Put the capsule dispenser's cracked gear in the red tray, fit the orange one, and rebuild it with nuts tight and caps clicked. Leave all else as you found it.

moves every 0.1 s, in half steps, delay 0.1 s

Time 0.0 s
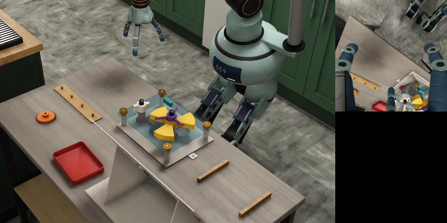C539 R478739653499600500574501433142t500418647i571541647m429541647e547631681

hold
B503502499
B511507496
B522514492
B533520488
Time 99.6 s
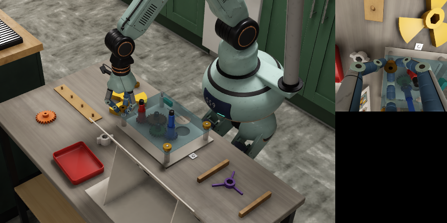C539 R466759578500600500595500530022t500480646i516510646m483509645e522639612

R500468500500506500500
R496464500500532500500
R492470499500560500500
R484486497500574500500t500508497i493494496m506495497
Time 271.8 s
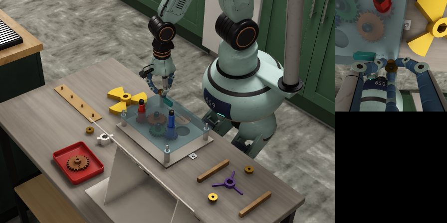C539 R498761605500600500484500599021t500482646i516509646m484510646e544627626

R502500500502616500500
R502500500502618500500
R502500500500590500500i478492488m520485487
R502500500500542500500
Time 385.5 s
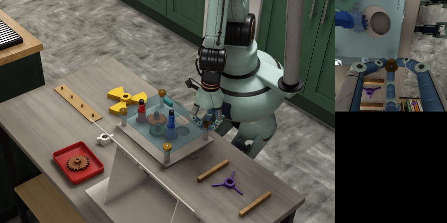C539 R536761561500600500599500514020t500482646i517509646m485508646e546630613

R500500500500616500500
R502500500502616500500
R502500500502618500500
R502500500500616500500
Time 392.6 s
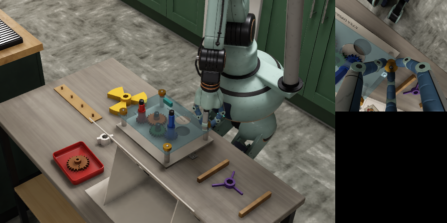C539 R536761561500600500565500424021t500481646i516509645m485509645e546630613

R502498500502616500500
R502500500500618502500
R502500500500618502500
R502498500500616500500
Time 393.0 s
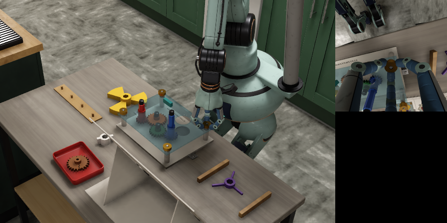C539 R536761561500600500482500402021t500481646i515510645m484509645e546630613

R502498500500616500500i483490490m518488489
R502500500500618502500
R502500498500618502500
R502498498500616500500
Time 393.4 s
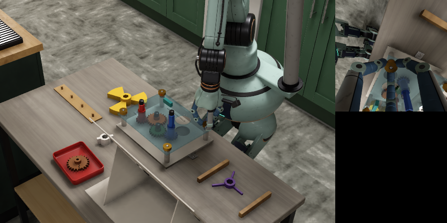C539 R536761561500600500412500453021t500482646i515510645m483509645e546630613

R502498498500616500500
R500498498500618502500
R500498498500616502500
R502500498500616502500
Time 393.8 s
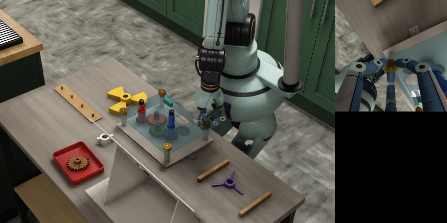C539 R536761561500600500408500539021t500482645i515510645m483509645e546630613

R500500498500618502500
R500498498500616502500
R500498498500608502500
R500498498500568500500
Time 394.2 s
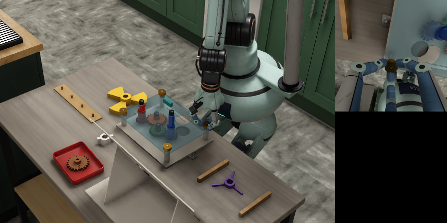C539 R536761561500600500471500596021t500482645i515510645m484509645e546630613

R500498498500524500500i484489490
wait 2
Rt500511495i487491493m514492492
Rt500504499i496497498m505497498
Rt500499500i501501500m499500500
Rt500497500i502501500m497501500
Ri502501500
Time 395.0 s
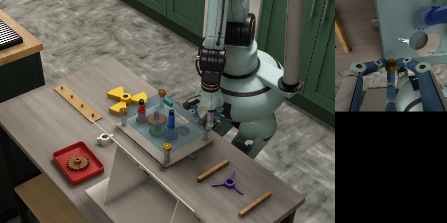C539 R536761561500600500491500600024t500481646i517511646m482510646e546630613

hold
R500500500500492500500t500499500
R500500500500450500500
R500500500500406500500
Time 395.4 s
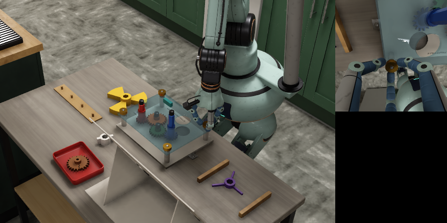C539 R536761561500600500488500599028t500479646i518512646m480510645e546630613

R500500500498386498500
R500500502500384498500t500499500
R500500502500384500500t500498500i501500500m499501500
R500502500500382498500
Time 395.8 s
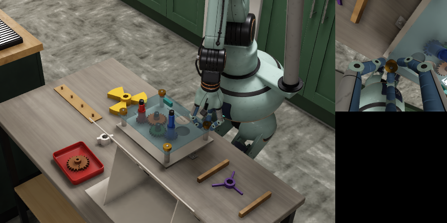C539 R536761561500600500415500553028t500478646i519512646m480510645e546630613

R500500500500382498500t500498501i502500501m499501501
R500500500500382498500i502500501m499501501
R500500500500382500500m499501501
R500500500498382500500
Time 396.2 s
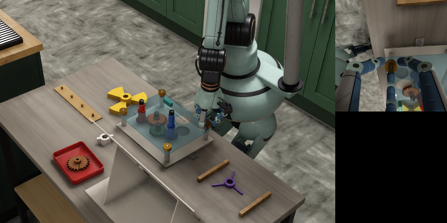C539 R536761561500600500403500478032t500476646i520512646m479511646e546630613

R500500500500382498500
R500500500500382498500
R500500498500384498500
R500500500500384500500
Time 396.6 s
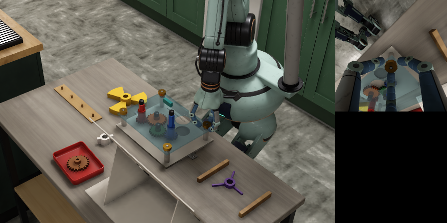C539 R536761561500600500457500410033t500475647i521512647m479512647e546630613

R500500500500384500500
R500500500500382500500
R500500500500384498500
R500500500500382498500
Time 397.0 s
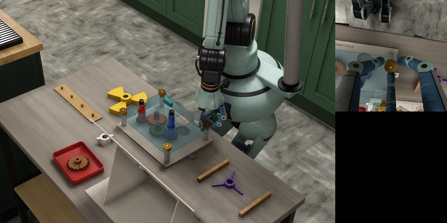C539 R536761561500600500543500410033t500475647i521512647m479512647e546630613

R500500500500382500500
R500500500498384500500
R500500500500384498500
R500500500500382500500
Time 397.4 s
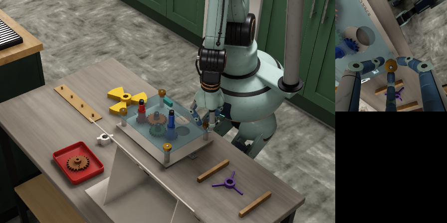C539 R536761561500600500599500487033t500475647i521512647m479512647e546630613

R500500500500382500500
R500500500500384498500t500506500i496498500m505497500
R500500500500382498500t500510500m509495500
R500500500498390500500t500505500i496497500m504498500
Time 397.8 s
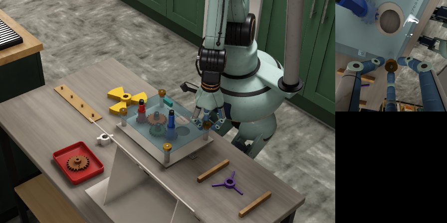C539 R536761561500600500572500569028t500478647i519511647m481511647e546630613

R500500500498432500500t500501500i498499500m501500500
R500500500500484500500t500506497i492494496m509496496
R500500500500544500500t500513494i485490492m517491491
R500500500500590500500t500513494i485490492
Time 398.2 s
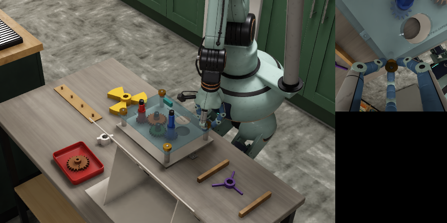C539 R536761561500600500540500592024t500481647i517511647m483510647e546630613

R500500500500608500500i485491492
R500500500502610500500t500514493i483490490m516489490
R500498500502612502500t500516492i481489489m517488489
R500498500500612502500t500517491i479488487m519486487
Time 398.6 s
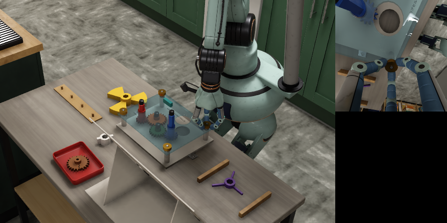C539 R536761561500600500595500530021t500482646i517510646m485510646e546630613

R500498500500612500500
R500498500500612500500m518486488
R500498500500612500500i480489488
R502498500500612500500
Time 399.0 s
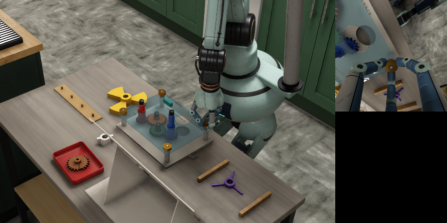C539 R536761561500600500591500458021t500482646i517509646m485509646e546630613

R502498500500610500500
R502498500502610500500
R500498500502612500500
R502498500500612502500
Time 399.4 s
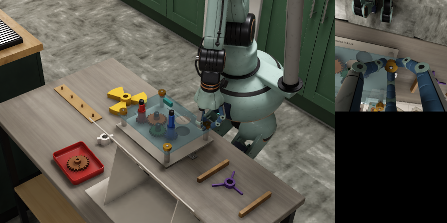C539 R536761561500600500529500404021t500482646i516510646m484509646e546630613

R502498500500612502500i482488489
R502498500500612500500
R502498500500610500500
R502498500500610500500
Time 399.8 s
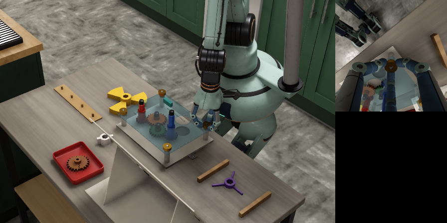C539 R536761561500600500447500415021t500482646i515510646m484509646e546630613

R502498498500612502500
R502498498500612502500
R502498498500612500500m517483487
R500498496500612500500i478493488m516483488
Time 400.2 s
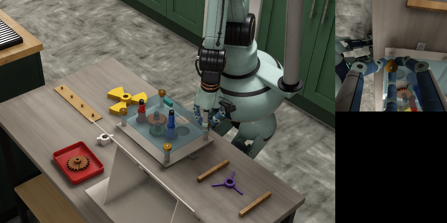C539 R536761561500600500400500493021t500482646i519505646m486511646e546630613

R498498498500614502500t500514493i480498491m512483490
R500498500500612502500t500512495i482505494m509480492
R500498500500612502500t500514493i480507493m509476490
R498498500500604502500t500516492i477507491m510473487
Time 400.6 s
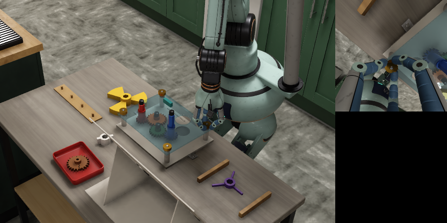C539 R536762561500600500429500570021t500483646i518499645m489516646e546630613

R498498500500566500500t500517491i475508490m511471486
R502498504500526500500i478512492
Rt501516492i479513493m510468486
hold
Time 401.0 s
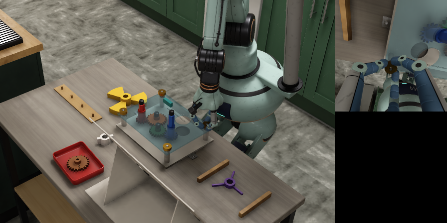C539 R535761561500600500461500592019t500483646i515503644m489517646e546630613

Rt501512494i486500494m509477490
Rt500504498i495500498m504494497
Rt500499500i501499500m499500500
Rt500497500i502501500m497501500
Rt500495500i503502500m494501501
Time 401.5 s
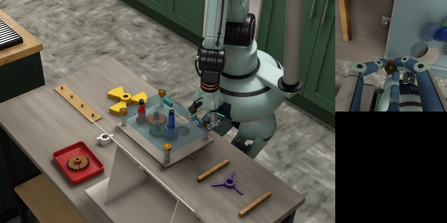C539 R536761561500600500462500593023t500481646i517506645m490519646e546630613

Rt500492500i505506501m489499501
Rt500494500i506508501m490497501
Ri505507501m493496500
Ri502503500m496496500
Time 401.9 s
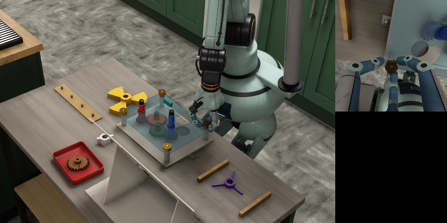C539 R536761561500600500462500593036t500474646i523512646m479517647e546630613

hold
Ri499500500
hold
hold
R500482500
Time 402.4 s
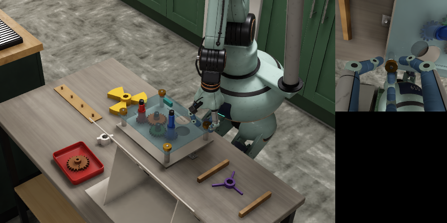C539 R536761561500600500462500593038t500473646i523514646m477514646e546630613

R500462500t500494500i505503500m494503500
R496440500
R488424499
R468418498500502500500m498501500
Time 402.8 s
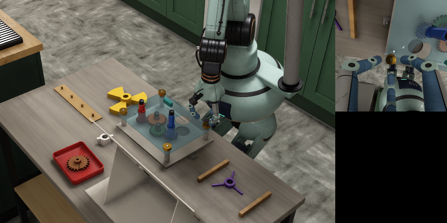C539 R535751561500600500462500593047t500468646i527516646m472516647e548628620

R444426496500504500500
R418456496500504500500
R402488495
R396512494502502500500
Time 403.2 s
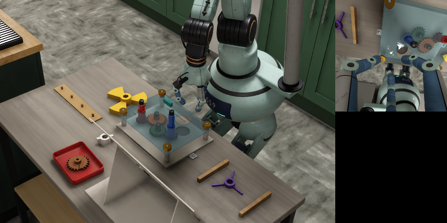C539 R518738560500600499464501593050t500467646i528517646m471517647e548626625

R396526494502504500500
R394532494
R394532494500502502500
R394532496
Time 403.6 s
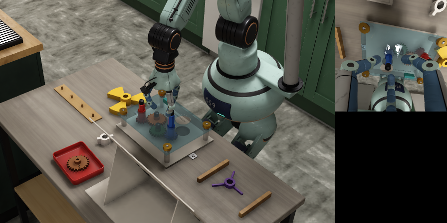C539 R498743559501600500466500594050t500467646i528517646m471517647e541630617

R396532494500502502500
R396532494
R394532494500502502500
R396532496
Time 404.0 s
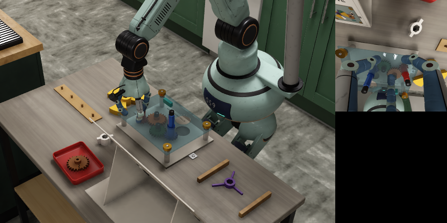C539 R475750558501600500467500595050t500467646i528517646m471517647e529637608

R398536495498502502500
R418548496
R440558498500502502500
R468556498
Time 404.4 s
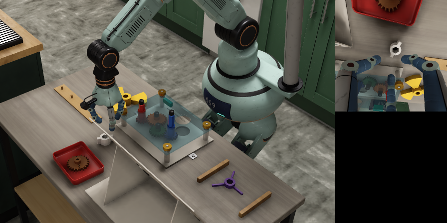C539 R453760558501600500469500595050t500467646i528517646m471517647e512651601

R488546499
R498524498
R500508500
hold
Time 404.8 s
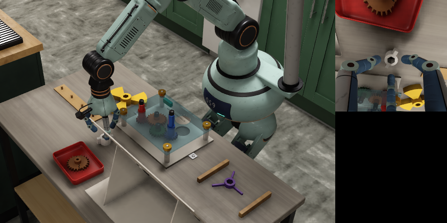C539 R452766558500600500469500595050t500467646i528517646m471517647e509654599

R500500500
R500502498
R500512500500498500500
R500524500500496500500
R500528500
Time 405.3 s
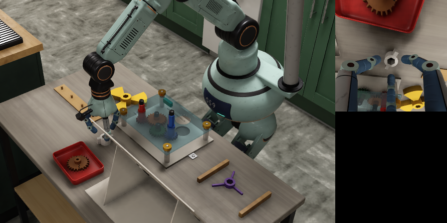C539 R452769558500600500468500595050t500467646i528517646m471517647e508655599

R502528500
R502526500
R500524500
R500514500
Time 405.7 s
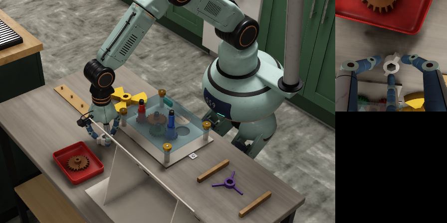C539 R452774558500600500468500595050t500467646i528517646m471517647e507657598

hold
R500500500
Rt500505500i496497500m505497500
Rt500511500i490494500m510494500
Rt500511500m510494500
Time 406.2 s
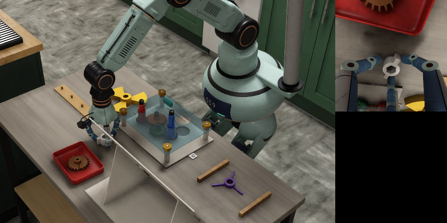C539 R452776558500600500468500595048t500468646i528516646m472516647e506658597

Rt500502501i498499500m502499500
Rt500503499i495497498m506497498
Rt500507497i490494495m510494495
Rt500511495i487492494m513492494
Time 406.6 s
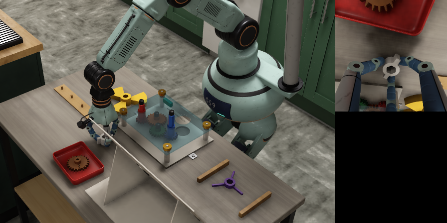C539 R452775558500600500468500595033t500476647i521513646m479512647e506658597

hold
Ri489493495
hold
hold
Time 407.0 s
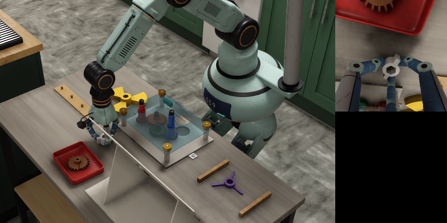C539 R452776558500600500468500595029t500477646i519512646m481511646e506658597

R500484500m511493495
R502464502
R508440507
R517426515
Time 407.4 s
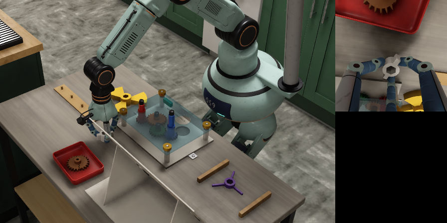C539 R452770558500600500468500595029t500477646i519512646m481511646e508656598

R536430531
R553444546500498500500
R564450557
R568454559
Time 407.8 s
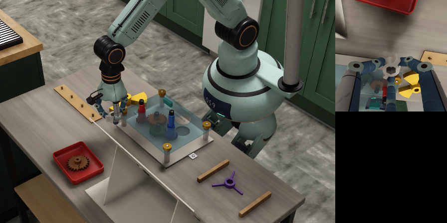C539 R461756566499600499467500594029t500477646i519512646m481511646e517645606

R568454559i490492495m510492495
R566456557
R557466550
R543480539
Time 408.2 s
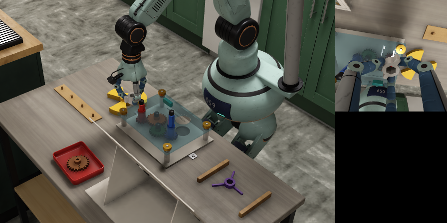C539 R476746578499600499467501594029t500477646i520511646m481511646e532633617

R526502524
R513520511
R504518502
hold
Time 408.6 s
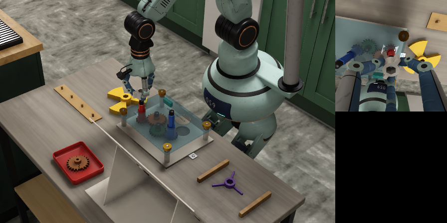C539 R481747583500600500467500594029t500477646i520511646m481511646e538630621

hold
hold
R500508500500498500500
R500518500500496500500
R500524500
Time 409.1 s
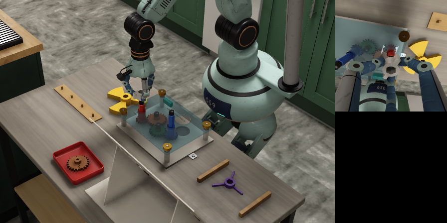C539 R481748583500600500466500594029t500477646i520511646m481511646e537630620

R500526500
R500524500i491491495
R500520500
R500512500
